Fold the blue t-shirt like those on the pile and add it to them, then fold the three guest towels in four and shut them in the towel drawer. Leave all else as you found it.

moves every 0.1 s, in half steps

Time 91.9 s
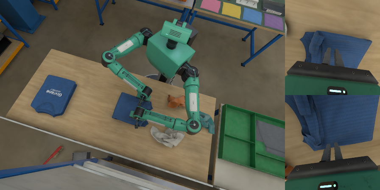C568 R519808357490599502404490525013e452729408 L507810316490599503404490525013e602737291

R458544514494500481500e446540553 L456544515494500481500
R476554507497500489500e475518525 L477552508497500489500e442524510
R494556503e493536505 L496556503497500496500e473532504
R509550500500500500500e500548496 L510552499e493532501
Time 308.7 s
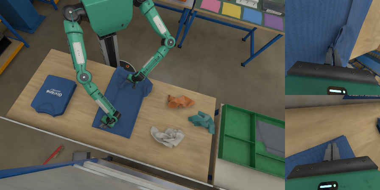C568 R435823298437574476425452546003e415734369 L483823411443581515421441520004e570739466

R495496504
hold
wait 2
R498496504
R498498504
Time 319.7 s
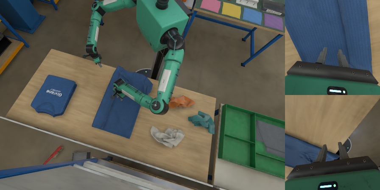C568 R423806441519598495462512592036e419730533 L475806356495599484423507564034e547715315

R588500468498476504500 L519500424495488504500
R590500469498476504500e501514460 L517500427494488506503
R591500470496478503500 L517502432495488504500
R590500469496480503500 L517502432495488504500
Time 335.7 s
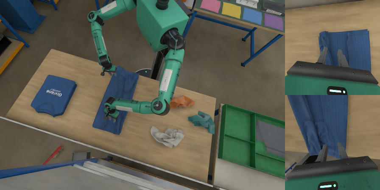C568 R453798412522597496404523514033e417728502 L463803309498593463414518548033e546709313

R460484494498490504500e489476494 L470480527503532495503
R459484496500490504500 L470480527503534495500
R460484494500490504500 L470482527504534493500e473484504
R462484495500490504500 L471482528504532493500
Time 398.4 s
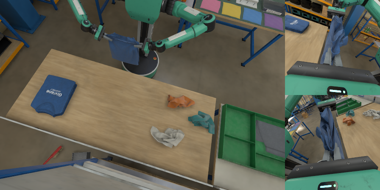C568 R455739463591537481474516405008e363695553 L500740453412536529525484595007e631686469

R503500565503498499500 L507498567
R504498564 L506498565503502499500
R507498558e487526545 L507500558
R505498546 L505500546
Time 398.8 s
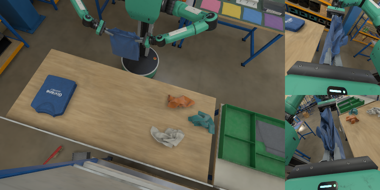C568 R455739477591537482475517405008e359700565 L501739466412536530526483595007e634685472

R503500533 L504498534
R501498519 L504498518
hold
hold
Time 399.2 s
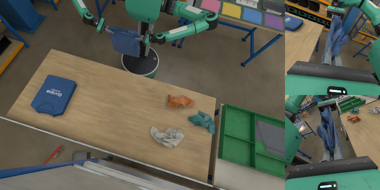C568 R455739481591537482475517405008e358702569 L502739470412536530526483595007e635685472

hold
L501498503
hold
B503496500
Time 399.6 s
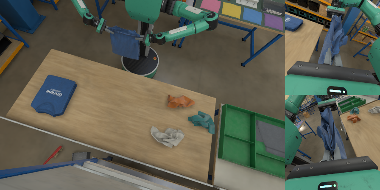C568 R455739481591537482475517405008e358702569 L502739470412536530526483595007e635685472

B508491500
B513486500
B517481500
B521476500
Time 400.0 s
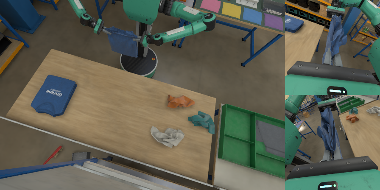C568 R449739477591537482475517405008e351702565 L495740467412536531526483595007e628685469

R498498504 L498498504 B525472501
B529468501
B533463500
B536460500
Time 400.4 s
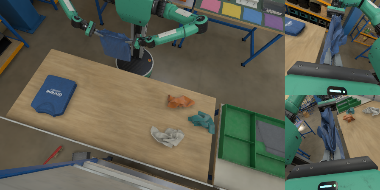C568 R433739469591537482475517405008e335702556 L479739459412536530526483595007e612685461

B539457500
B542454500
B544451501
B545449501
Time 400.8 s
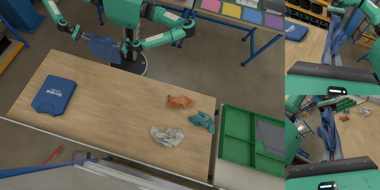C568 R412739458591537483475517405008e311702544 L458739448412536530526483595007e588685448

B546447500
B548446500
B549446501
B548447501
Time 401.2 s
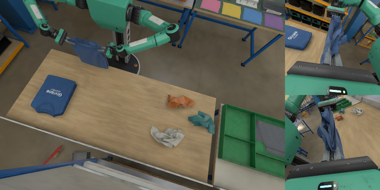C568 R384739444591537483475517405008e283702530 L430739434412536530525483595007e560685435

B548447500
B547448500
B546449500
B544451500
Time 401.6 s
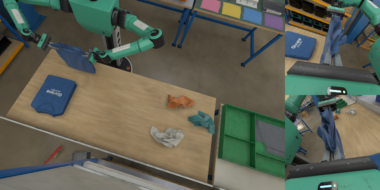C568 R353739428591537483475517405008e255702515 L399740418412536530525483595007e533685420

B542453501
B539456501
B536459500
B533463500
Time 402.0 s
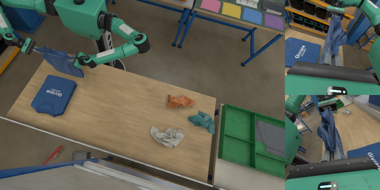C568 R330739416592536483475517405008e232702504 L376740406412537530525483595007e510685409

B530467500
B525472500
B521476500
B517481501
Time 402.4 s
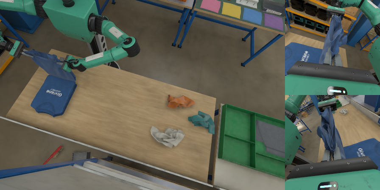C568 R314739408592536483476517405008e217702496 L361740398412536530525483595007e495685401

B513486501
B509490500
hold
hold
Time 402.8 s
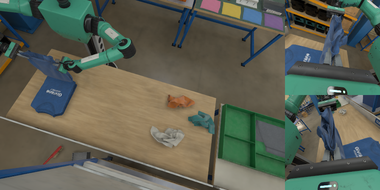C568 R309739406592536483476517405008e212702493 L355740395412536530525483595007e490685398

hold
hold
hold
hold
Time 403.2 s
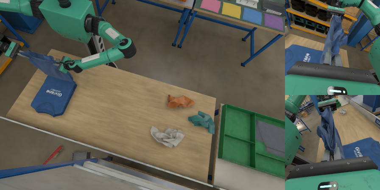C568 R310739406592537483476517405008e212702493 L356739396412536530525483595007e490685398

hold
hold
hold
hold
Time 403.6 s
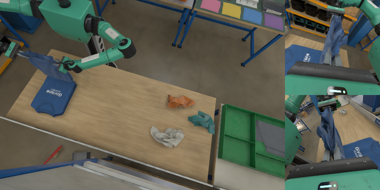C568 R310739406592537483476517405008e212702493 L356739396412536530525483595007e490685398

hold
hold
hold
hold
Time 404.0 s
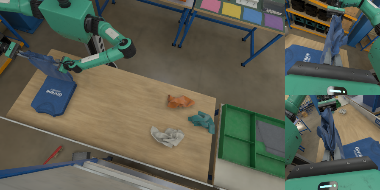C568 R310739406592537483476517405008e212702493 L356740395412536530525483595007e490685398

hold
hold
R502508508 L502508508
R504520514503500499500 L502520513503500499500
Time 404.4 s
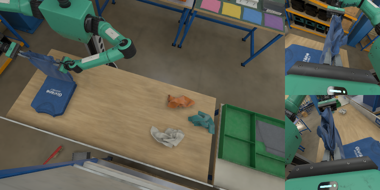C568 R310741407592537483476517405008e212702493 L356741396412536530525482595007e490686398

R504532518 L500534516
R503542515504500500500 L500544513503500499500
R500548504508502498500 L498548504508498498500
R497544489511504497500 L496544486511496497500
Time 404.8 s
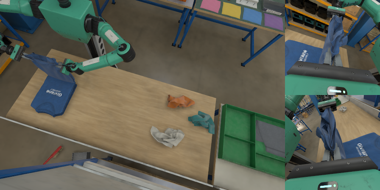C568 R310750408592536484475522406008e211705492 L355751398412536531524478595007e488691395

R492530468513506498500 L491532466514496496500
R488516450513506498500 L487516452514494496500
R487510445514506496500 L486510447513494498500
R486512447514506496500 L488512446513494498500
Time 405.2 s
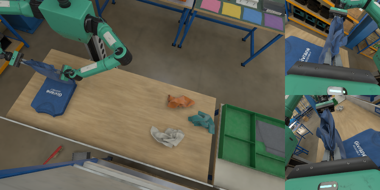C568 R307754397592535484472532410008e213706484 L352755387412535531520468593007e484694391

R486514447515506497500e514496444 L488514446514494496500
R487516448518506496500e515492447 L487516448517492493500
R489520449518508496500 L487520448519492494500
R488524450518508496500 L487522448519492494500
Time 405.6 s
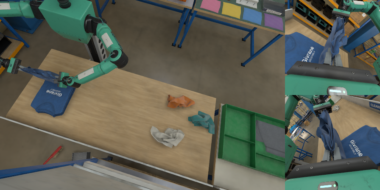C568 R304759385592535484469544416008e216705473 L349760375412535531513456589007e477696387

R488524450520508497500 L486524449519492494500
R488528450520510497500 L487528452519492494500
R487530452520510497500 L489530453520492493500
R488532455522508498500 L489532453521492491500
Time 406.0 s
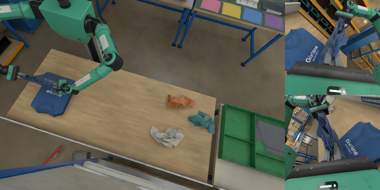C568 R301765375592535484465556424008e219707463 L347766365412535531507444583007e469699382

R489534458523508499500 L489534458521492491500
R491538459523508499500 L491538459521492491500e465530481
R491540461522506498500 L491540461518492492500e465536481
R493542462521506500500 L491542461518492492500e459530483
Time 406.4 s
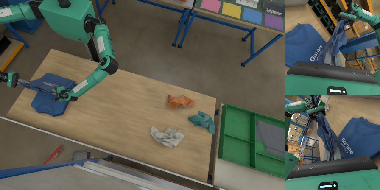C568 R299775365592537486463570439008e224709452 L344776354413537532497431572007e462704378

R492544464521508500500 L490544463519494490500e463542484
R491544466522508498500e525544459 L491544466519494490500e466548486
R492546468523508499500e524546463 L492546468519492490500e457538486
R492548473522508501500e527534458 L493548471519492490500e458538489
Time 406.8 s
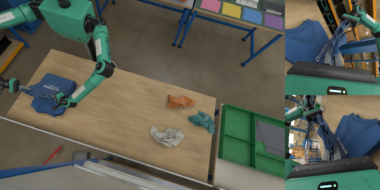C568 R297784358592538487461578451008e230717444 L342785347414539533489422562007e454712375

R495548475522506501500 L494550474522494489500e463550489
R495550475525506500500 L495552475523494487500
R496552478527506501500 L495552475523494487500
R495554479527506501500e540552460 L495552479523494487500e452550497
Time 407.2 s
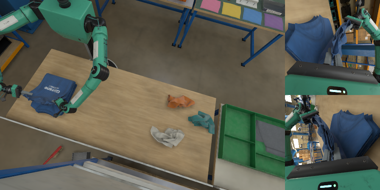C568 R295796352591540491459586469008e237723435 L341797341416540537480414547007e445721373

R495550484525506500500e537558470 L495550484520494488500e460554499
R498546487521506500500e535552473 L498546487519494490500e461548501
R500536491515504501500 L499536490515496492500e462540502
R500526496513502500500 L498526495511496492500
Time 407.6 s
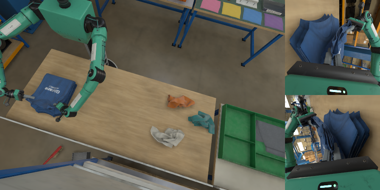C568 R294807348591542495458590485008e244732430 L340808338418541540471410533007e438730373

R500512500 L501512498
R501502503502502501500
hold
R501496503
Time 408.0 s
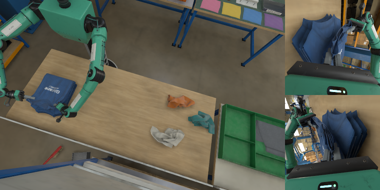C568 R294808348591542495458590487008e245734429 L340809337419542540469410532007e436731373

L501498503
hold
L502500501
hold
L500498500
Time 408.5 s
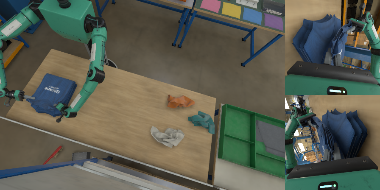C568 R294808348591542495458590487008e245734429 L340809337419542540469410532007e436732373

hold
hold
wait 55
R501500503503500499500 L504500502503500499500
R500504500504500497500 L502504501506500501500
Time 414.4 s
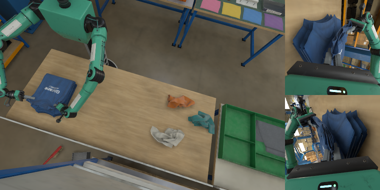C568 R294808348591542495458590488008e245734429 L340809337419542540469410531007e436732373

R498508499507500495500 L503508499508500502500
R498510499508500493500 L504512497511500501500
R500508500507500495500 L502508496509500500500
R500506500505500496510 L502504501506500501511
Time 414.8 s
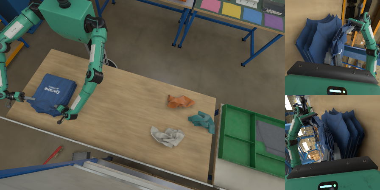C568 R294811347593538498462592493008e249739427 L340812336418538543470408525007e432737374

L504500502
hold
L501498503
hold
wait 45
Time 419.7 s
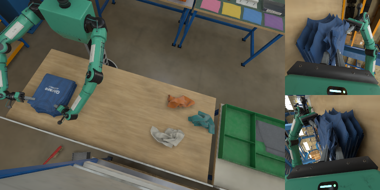C568 R294811347593537498463593493018e250740426 L340812336418537544470408524018e432738374

R501498503500500500510 L501498503500500500510
hold
hold
hold
hold
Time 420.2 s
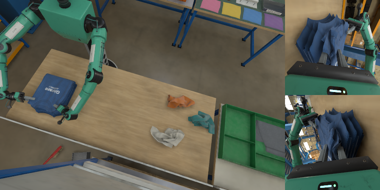C568 R293811347593537498463593493028e250740426 L340812336418537544470408524028e432738374

hold
R501498503 L504496502
R494496503 L508496498
R484496500 L515496492
R473496499 L524496486
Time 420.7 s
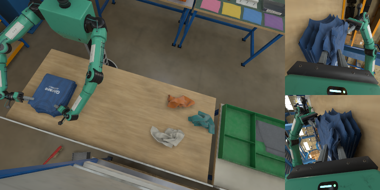C568 R291811346593537498463593493028e250741426 L342812334418538543470408524028e432738374

R468494501 L530496482
R462492502 L536494483
R460490506 L538490484
R461486509 L539486487
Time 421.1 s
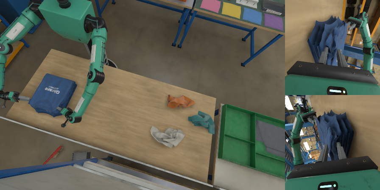C568 R282810346593537498463593493028e251743426 L350811330418537544470408524028e434738374

R460482510 L540484490
R465478515 L539480496
R471474521 L538474502
R478470524 L535470507
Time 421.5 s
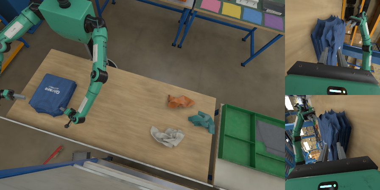C568 R274805349593537498463593493028e247740429 L358806329418537543470408524028e441735374

R480468528 L531468514
R485466528 L527466517
R488466530 L526466519
R493464530 L523464521e527470501
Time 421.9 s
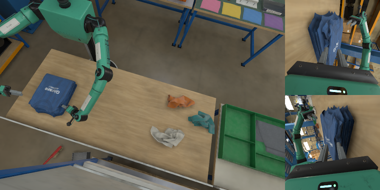C568 R271799355593537498463593493028e239733435 L363800332418538543470408524028e450728375

R495464531 L519464524e524468502
R496468528 L516466525
R499470527 L515472522
R502476522e490478510 L513476518
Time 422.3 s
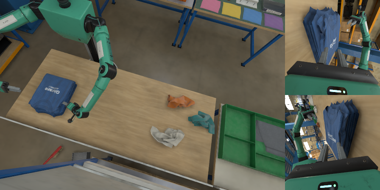C568 R271792361593537498463593493028e232726441 L367793337418538543470408524028e458720376

R502482517 L508482515
R502488508 L504488509
hold
R501498503
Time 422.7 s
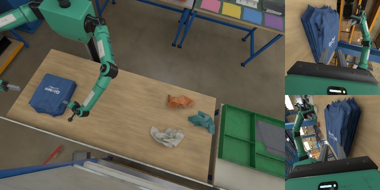C568 R271790362593537498463593493028e230723443 L367791338418538543470408524028e460718377

R501498503
R501498503499500502500
R501498503494498503500 L501498503495504502500
R503498504489494503504 L501498503487506502504
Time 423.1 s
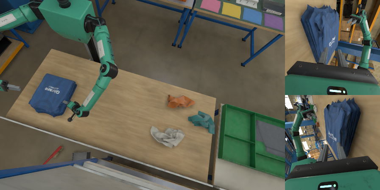C568 R271790362592538498462592491028e230722443 L367791338418538544471408526028e460718377

R502496505483492507500 L500498504480508503500
R503498506479490509505 L500498504476510503503
R506498506475486509500 L499498506473512504500
R507498504472486510503 L497498505470514504503
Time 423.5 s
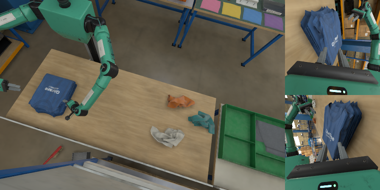C568 R271790363590543499458587474034e229721444 L367791339421543543476413543034e461717377

R509498505471486512500 L495498504470514504500
R509498505471486512503 L494498506470514504503
R509498505471486512500 L493498508469514503500
R511498506472486510503 L493498508469514503503
